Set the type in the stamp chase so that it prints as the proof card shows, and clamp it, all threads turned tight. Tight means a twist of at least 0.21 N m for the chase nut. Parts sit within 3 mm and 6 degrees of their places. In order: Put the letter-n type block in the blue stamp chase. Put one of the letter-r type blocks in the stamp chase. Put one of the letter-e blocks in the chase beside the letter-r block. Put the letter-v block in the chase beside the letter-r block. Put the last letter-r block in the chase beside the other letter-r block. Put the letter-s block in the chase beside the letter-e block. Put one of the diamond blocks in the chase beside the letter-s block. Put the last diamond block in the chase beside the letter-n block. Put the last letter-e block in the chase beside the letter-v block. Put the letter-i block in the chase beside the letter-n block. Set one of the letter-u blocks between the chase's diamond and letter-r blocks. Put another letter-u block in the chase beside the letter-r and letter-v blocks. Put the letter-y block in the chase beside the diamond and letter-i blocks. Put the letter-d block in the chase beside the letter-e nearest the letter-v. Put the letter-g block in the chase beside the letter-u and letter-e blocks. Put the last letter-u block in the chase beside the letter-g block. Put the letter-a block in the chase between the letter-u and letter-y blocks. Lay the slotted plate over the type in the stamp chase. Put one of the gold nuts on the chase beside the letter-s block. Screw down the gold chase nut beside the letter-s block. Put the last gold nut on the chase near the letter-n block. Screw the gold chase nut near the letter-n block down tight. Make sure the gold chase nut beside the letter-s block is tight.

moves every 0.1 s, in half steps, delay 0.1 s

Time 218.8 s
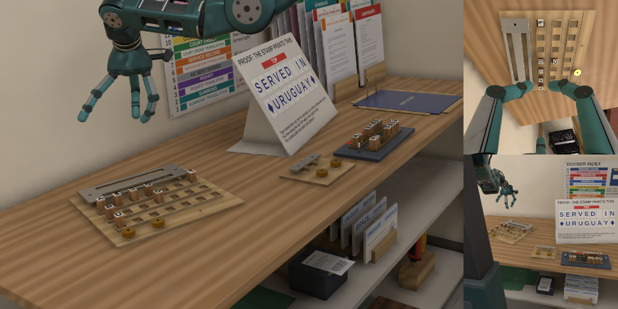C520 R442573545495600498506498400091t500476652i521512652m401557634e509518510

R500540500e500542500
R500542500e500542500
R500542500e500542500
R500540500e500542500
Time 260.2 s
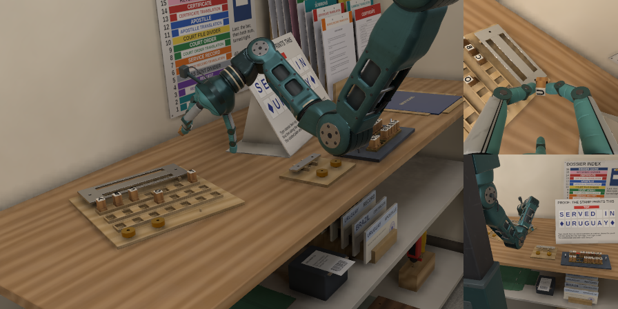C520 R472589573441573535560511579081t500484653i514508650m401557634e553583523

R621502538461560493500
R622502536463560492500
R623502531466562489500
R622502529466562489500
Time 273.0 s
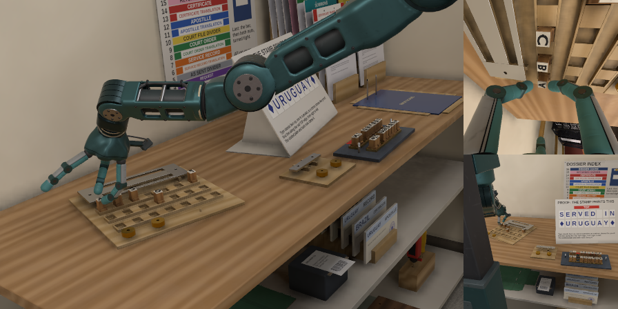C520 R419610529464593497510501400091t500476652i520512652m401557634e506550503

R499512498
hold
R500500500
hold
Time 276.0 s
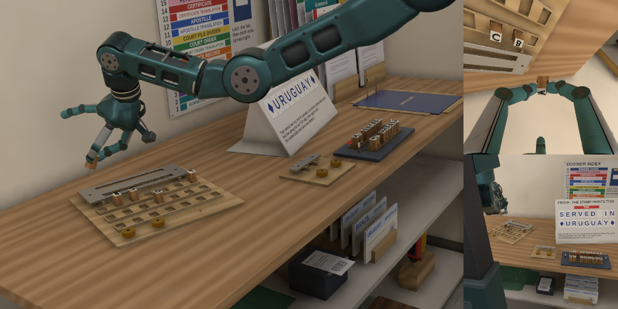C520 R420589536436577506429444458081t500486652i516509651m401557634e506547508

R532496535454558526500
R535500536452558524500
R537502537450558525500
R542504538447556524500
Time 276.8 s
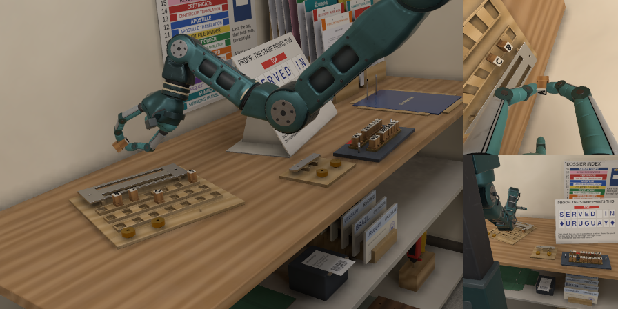C520 R437588552421559519462430560081t500486652i516509651m401557634e526568521

R565504542442552517500
R570504540441552513500
R577502540440552512500
R581502540440552512500
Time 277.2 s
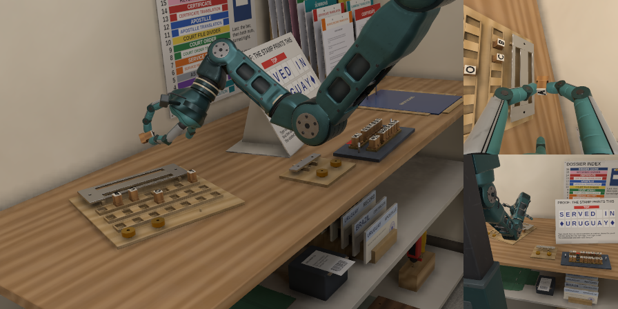C520 R453589561423559525504465594081t500486652i516509651m401557634e542578524

R587502540441554509500
R591502539442554505500
R595504537443556502500
R599504536445556501500
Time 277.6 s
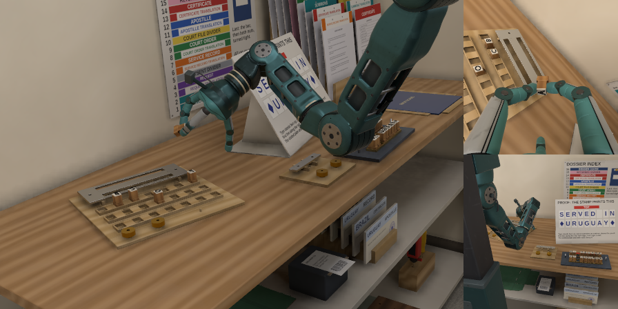C520 R470589568429565528538502593081t500486652i516509651m401557634e552583524

R603502536446558499500
R605502536447558496500
R606502533447560494500
R610502532449562494500
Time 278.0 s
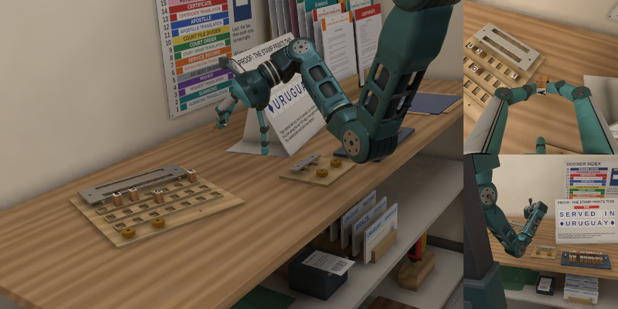C520 R492590575441576527571533562081t500486652i516509651m401557634e563587521

R614504532452564490500
R617504533453564490500
R619504533453564490500
R621502534455564489500
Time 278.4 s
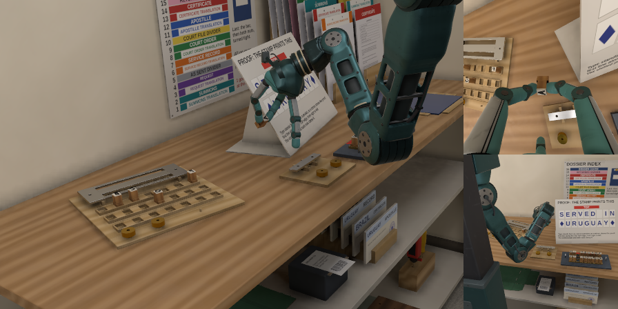C520 R517591581457588521590542510081t500486652i516509651m401557634e571589521

R624502535456564486500
R624504535459562488500
R623504537462560489500
R624506541464558488500
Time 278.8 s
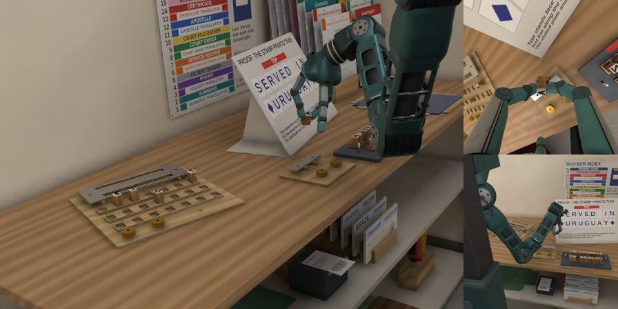C520 R543591587469595509585532458081t500486652i516509651m401557634e577587525

R625504543468554488500
R623508544472550489500
R619514545476546492500
R603526541480538492500
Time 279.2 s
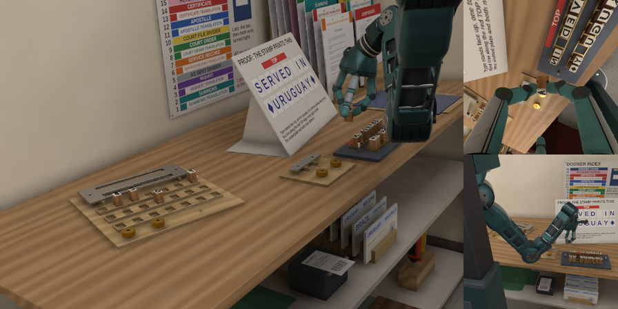C520 R569593595476597497563513423081t500486652i516509651m401557634e586583533

R585538534485532493500
R553546523492522495500
R528546513497514497500
R510530503499508496500
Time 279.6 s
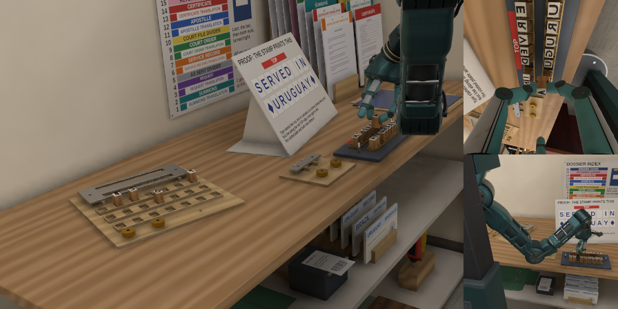C520 R585601601477597492546503411081t500486652i516509651m401557634e592581536

hold
R498500501
hold
hold
R496506501495508493500
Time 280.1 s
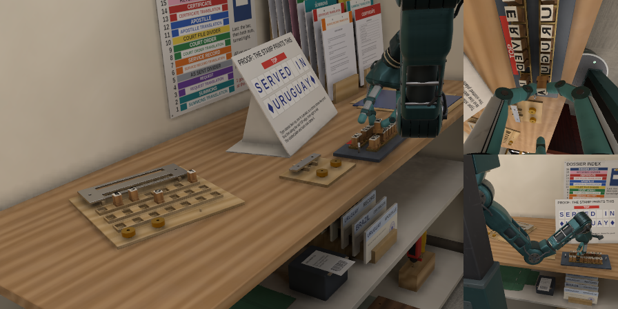C520 R586603601478597492544502410081t500486652i516509651m401557634e592581535

R495510504490518485500
R495510504490520485500
R497510503493514488500
R498516501495508493500
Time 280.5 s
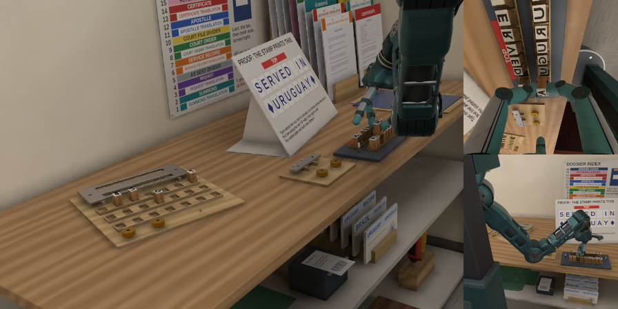C520 R585605601485598488534494406081t500486652i516509651m401557634e589581536

R500522500
R499522498
R500518500
R500512500
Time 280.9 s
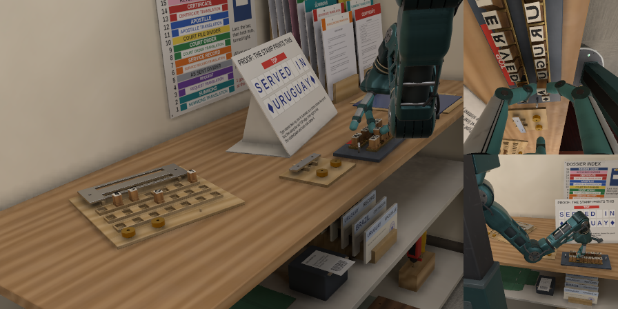C520 R585609601487598487531491405081t500486652i516509651m401557634e588582535

R500508500
R499504498
R497502499
R496502500
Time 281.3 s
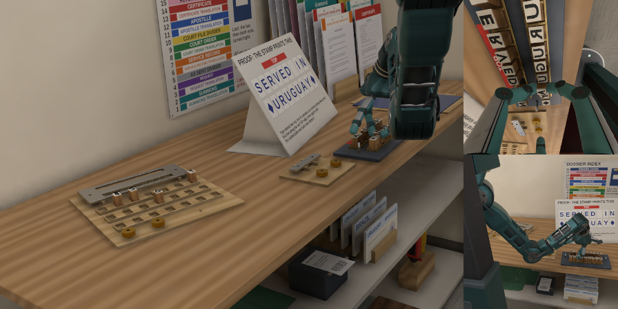C520 R585611601487598487531491405081t500486652i516509651m401557634e588582534

R496502500
R497502499499500503500
R500504500498500507500
R507506502497500514500
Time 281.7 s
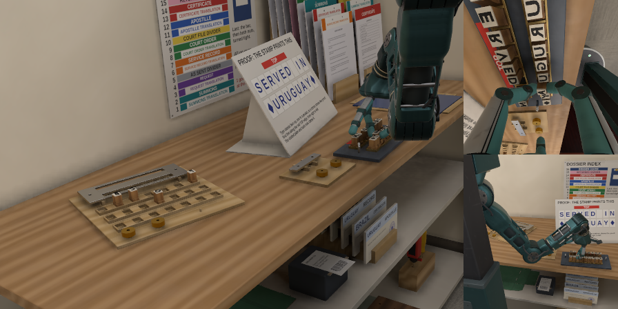C520 R585611601486598486531491405081t500486652i516509651m401557634e588582534

R510508503495500521500
R510506503497500520500
R507502502497500516500
R503502501499500509500
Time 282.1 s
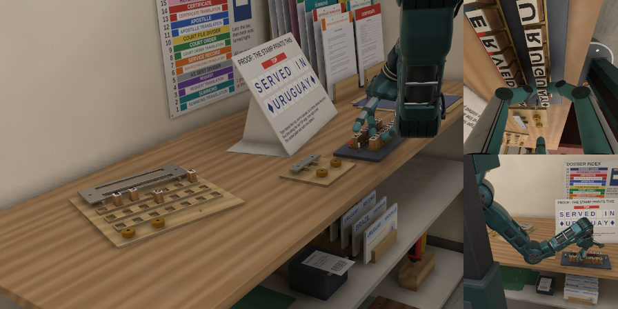C520 R586612601475595484532493406081t500487652i516509651m401557634e591581535

hold
hold
Rt500496499i503502499
hold
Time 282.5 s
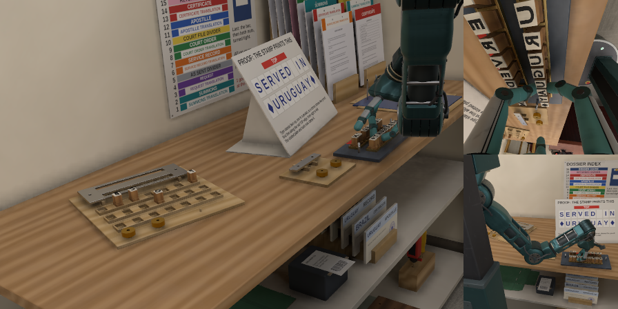C520 R586613602471594484533494406081t500487652i516509651m401557634e592581535

Rt500496499
Rt500496499i504502500
Rt500493501i503502501
Ri501500501
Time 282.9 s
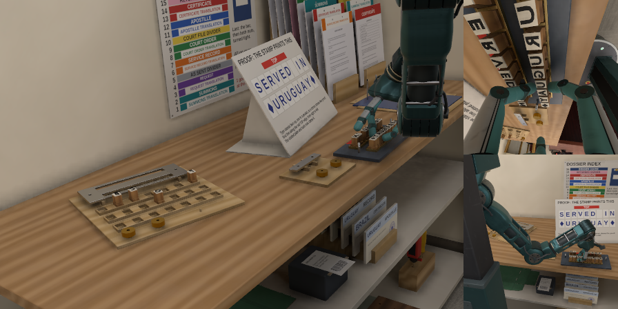C520 R586613602471594484533494406087t500482651i520511650m401557634e592581535

Ri498499501
Rt500499501i498499501
hold
Ri500500501
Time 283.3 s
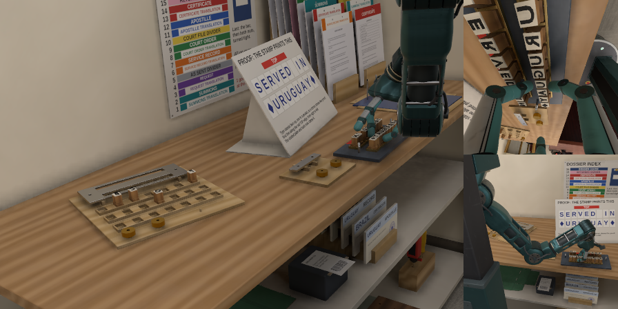C520 R586613602471594484533494406091t500476653i520511652m401557634e592581535

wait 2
R500484500
R500468500
R500458500
R500454500
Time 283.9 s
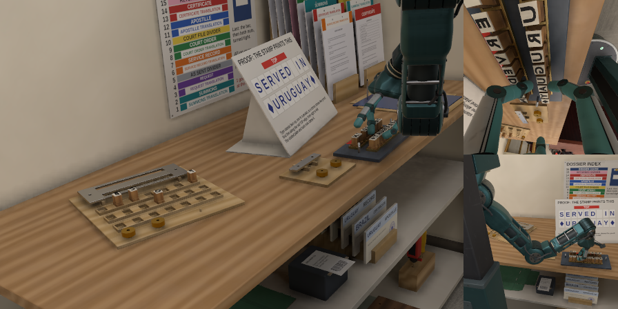C520 R586610602471594484533494406091t500476653i520512652m401557634e593580536

R500446500
R500444500
R500452500
R500464500
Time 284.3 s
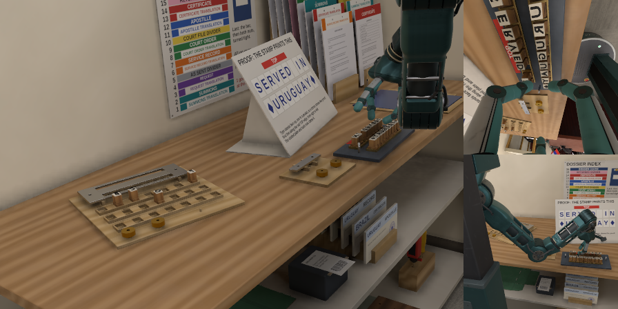C520 R586599602471594484533494406091t500476653i520512652m401557634e594578540

R500478500
hold
hold
hold
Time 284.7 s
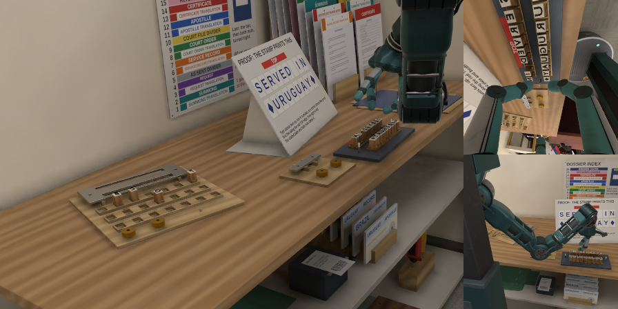C520 R586594602471594484533494406091t500476653i520512652m401557634e594576542

Rt500494500i504502500m506496506
Rt500493501i507504503
Rt500493501i507504502m506496506
Rt500492501i507504502m507496505
Rt500493500i507504501m507496505
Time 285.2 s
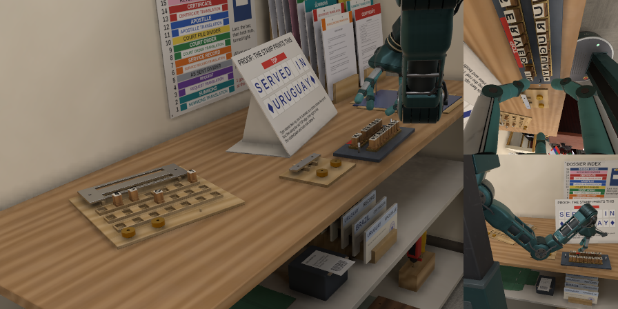C520 R586594602471594484533494406097t500468654i527516654m408553641e594576542

Rt500493500i507504502m507496505
Rt500493500i507504502m507496505
Rt500492500i507504501m507496505
Rt500492500i505503500m507496504
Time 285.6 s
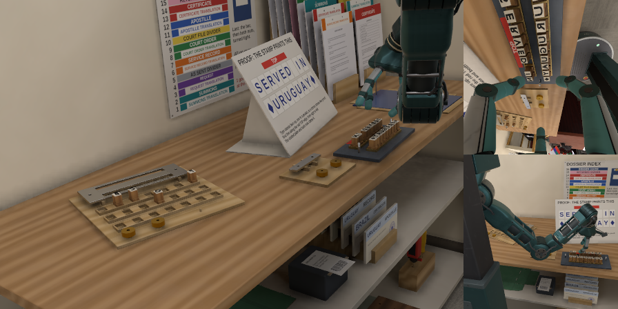C520 R586594602471594484533494406102t500460654i534520656m416549646e594576542

Rt500492499i504503499m507496504
Rt500492499i504503499m506497503
Rt500493499i505503499m505497502
R497498499i506503499
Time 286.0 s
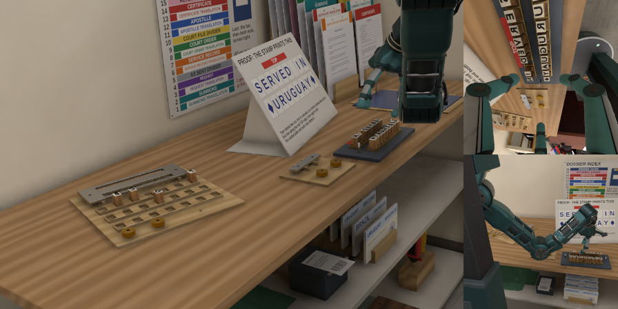C520 R586594602471594484533494406107t500449653i540523655m423544650e594576542

R488490492504492499500i506503500m503498501
R472480483509484497500i506503500m503498501
R443476468512478493500i506503499
R419478454514474491500i505503499m503499501
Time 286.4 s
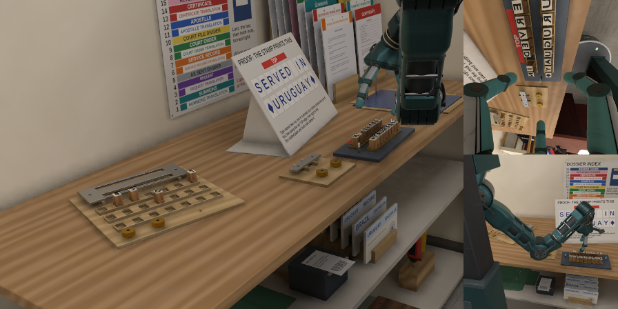C520 R582591599474596486539497408111t500446652i547527655m427542652e593577541

R405484446514472491500i505503499m502499500
R401490445512472491500t500501500i505503499m502499500
R400492450512472491500i505503499m502499500
R398492455510472492500i505503499m502499501
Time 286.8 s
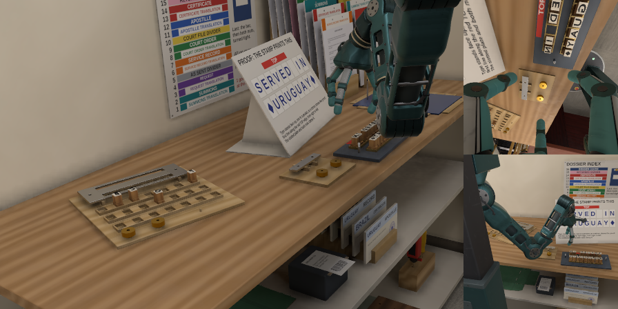C520 R560588588485599492559503419113t500447652i553531654m430540652e580582535

R394494463510474492500m503498500
R393494470510474492500i502501499
R389494477508476493500
R389492484508478493500t500501500m502499500
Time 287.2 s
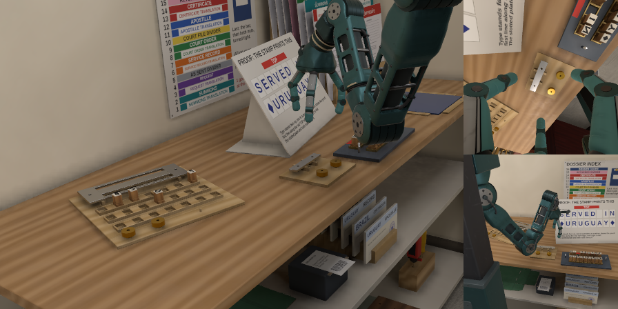C520 R540587582492600497572504431113t500447652i556533653m434538652e570582533

R389494488505480492500m503498500
R390494490505480492500
R388494493506482493500
R390494492507484495500
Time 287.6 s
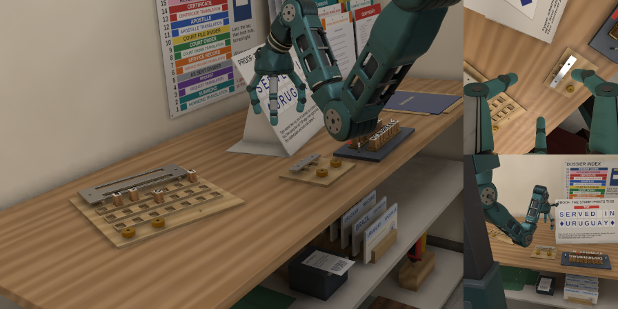C520 R514586581499600500582501443111t500448652i557533652m437537652e553578534

R390494490505484496500
R390494490504484494500
R390494490504486494500t500499500
R391494487503488497500
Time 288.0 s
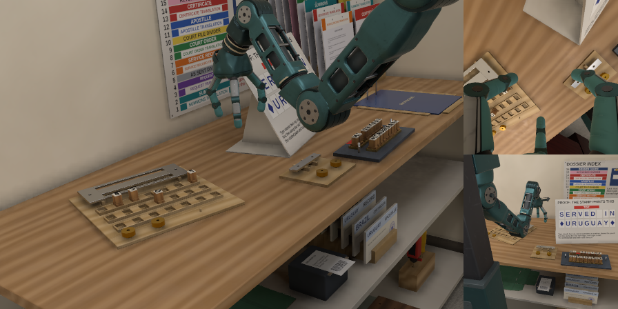C520 R494585579504600503587498452110t500448652i557533652m437537652e542572534

R390494486503488497500
R390494486503490497500
R391494483503490497500
R390494481504492499500
